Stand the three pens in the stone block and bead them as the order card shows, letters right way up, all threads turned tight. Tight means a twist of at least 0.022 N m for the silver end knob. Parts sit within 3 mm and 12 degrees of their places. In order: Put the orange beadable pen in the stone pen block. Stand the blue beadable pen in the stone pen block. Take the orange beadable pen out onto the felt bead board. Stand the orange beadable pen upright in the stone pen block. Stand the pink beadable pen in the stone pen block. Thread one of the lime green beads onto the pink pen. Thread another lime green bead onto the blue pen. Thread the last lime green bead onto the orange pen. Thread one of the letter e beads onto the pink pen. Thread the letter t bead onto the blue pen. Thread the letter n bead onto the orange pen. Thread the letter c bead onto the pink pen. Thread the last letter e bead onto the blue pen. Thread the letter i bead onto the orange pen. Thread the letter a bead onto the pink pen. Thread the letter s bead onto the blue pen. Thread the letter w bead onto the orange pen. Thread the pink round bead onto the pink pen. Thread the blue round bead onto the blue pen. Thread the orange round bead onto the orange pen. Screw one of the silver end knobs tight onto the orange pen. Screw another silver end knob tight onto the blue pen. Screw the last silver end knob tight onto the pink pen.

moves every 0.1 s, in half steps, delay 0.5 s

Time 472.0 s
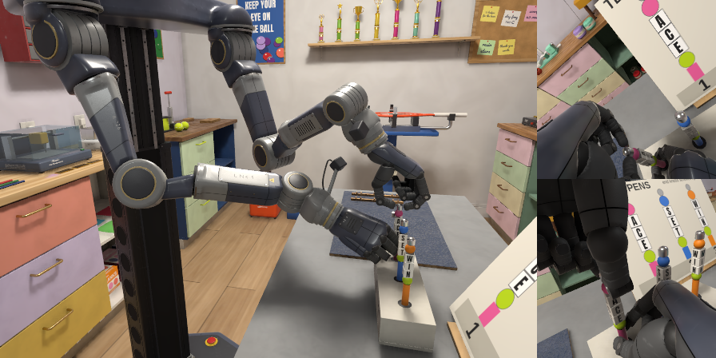C516 R561585407571566524543486411000t515536624i516557626m507544564r490542557l478542552e436548406 L562564409500600499403500524006t519468606i518440609m506455579r490459570l478461563e499547477

Lt496497499i503504499
Lt496496499i503504498
Lt497496499i503504498
Lt498496499
Lt499496499i501504499
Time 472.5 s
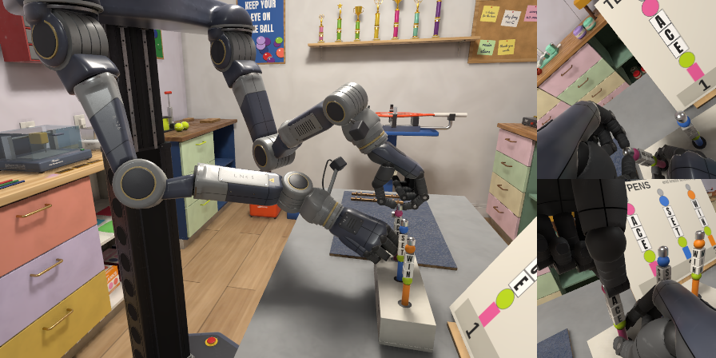C516 R561585407571566524543486411000t515536624i516557626m507544564r490542557l478542552e436548406 L562564409500600499403500524002t517466607i519443609m506455579r490459570l478461563e499547477

Lt497500500i502501500
Lt496503500i503498500
Li503497500
Lt501503500i499496500
Lt507503500i494495500
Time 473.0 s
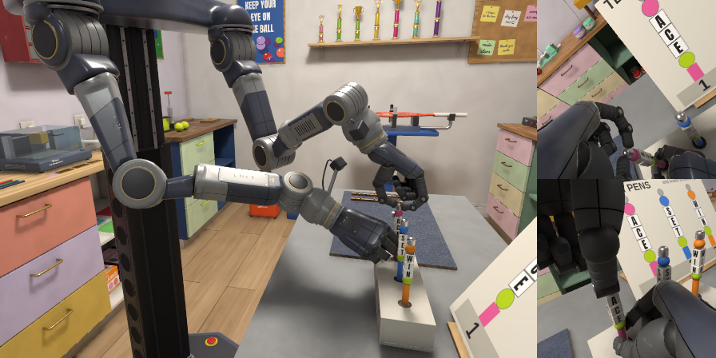C516 R561585407571566524543486411000t515536624i516557626m507544564r490542557l478542552e436548406 L562564409500600499403500524000t511464606i525445608m506455579r490459570l478461563e499547477

Lt511503500i491496500
Lt509501500i492498500
Li496501500
Lt501498500i499504500
Lt500496500i501506499
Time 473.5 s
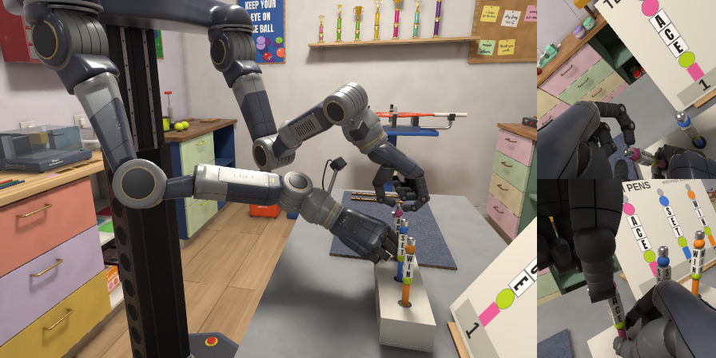C516 R561585407571566524543486411000t515536624i516557626m507544564r490542557l478542552e436548406 L562564409500600500403500524004t508467606i527441609m506455579r490459570l478461563e499547477

Li501505499
Rt501507498i501491497 Lt499497499
Lt498498499i501503499
Lt497498499i502503499
Lt497497499i503503499
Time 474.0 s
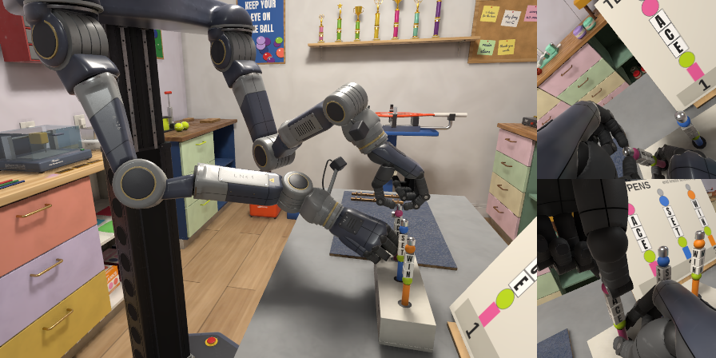C516 R561585407571566524543486411000t515536624i516557626m507544564r490542557l478542552e436548406 L562564409500600499403500524005t519468606i518441609m506455579r490459570l478461563e499547477

Lt496497499i503504499
Lt497496500i503504499
Lt497496500i502504499
Lt498496499i501504498
L497500501t498499500i502501500
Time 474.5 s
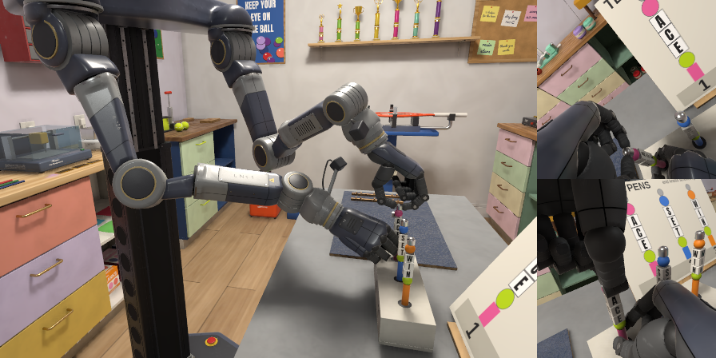C516 R561585407571566524543486411000t515536624i516557626m507544564r490542557l478542552e436548406 L562564409500600499403500524002t516466607i520443609m506455579r490459570l478461563e499547477

Lt497502500i503499500
Lt497503500i503497500
Lt500503500i501496500
Lt504503500i496495500
Lt509503500i492496500
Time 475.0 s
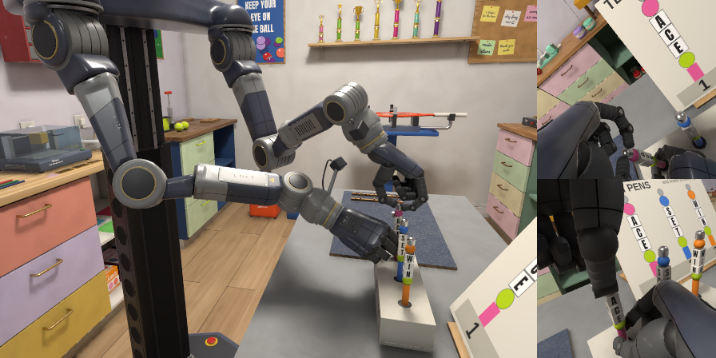C516 R561585407571566524543486411000t515536624i516557626m507544564r490542557l478542552e436548406 L562564409500600499403500524000t510464607i525445609m506455579r490459570l478461563e499547477

Lt510502500i491497500
Li495500499
Lt503498499i498503499
Lt500497499i500506499
Lt499496500i500506500
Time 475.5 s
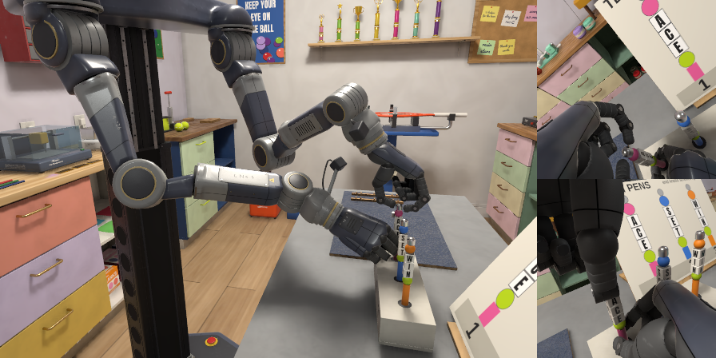C516 R561585407571566524543486411000t515536624i516557626m507544564r490542557l478542552e436548406 L562565409500600499403500524005t511467607i525439609m506455579r490459570l478461563e499547477

Lt499497500
Lt499497500i501503499
Lt498497499
Lt497497499i503503499
Lt496497499i503504499
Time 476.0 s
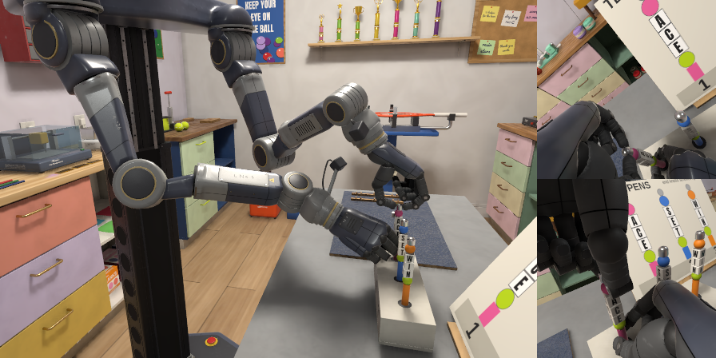C516 R561585407571566524543486411000t515536624i516557626m507544564r490542557l478542552e436548406 L562565409500600499403500524004t519467606i518442608m506455579r490459570l478461563e499547477

Lt496496499i504504499
Lt497496499i503504498
Lt498496499i502504498
Lt499496499
Lt497501500i502500500
Lt496503500i503497500
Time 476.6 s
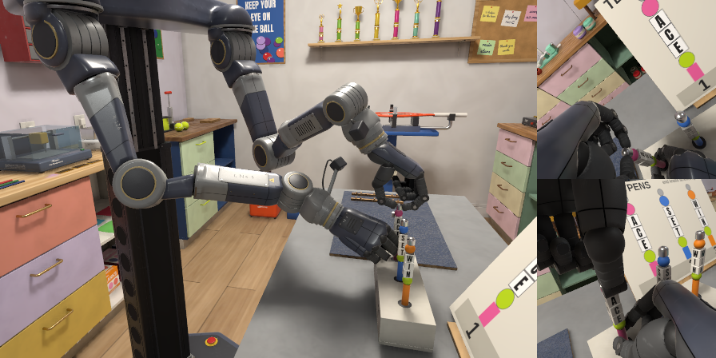C516 R561585407571566524543486411000t515535624i516557626m507544564r490542557l478542552e436548406 L562564409500600499403500524002t515466607i521443609m506455579r490459570l478461563e499547477

Lt498503500
Lt502503500i498496500
Lt508503500i493496500
Lt510503500i490496500
Lt508501500i493499500
